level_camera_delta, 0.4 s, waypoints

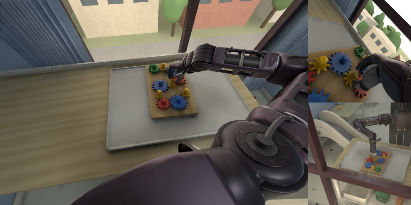R 92 410 379, 0 100 0, -52 0 86, 28, tips 13 19 104, 20 60 106, 6 60 107, -8 34 55, -18 33 50. Base. Camera 494, 0 86 52, 100 0 0

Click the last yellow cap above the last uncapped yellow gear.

R498501500500500500500t500500501i500500500m500500500r500500500l501500500 B500500500
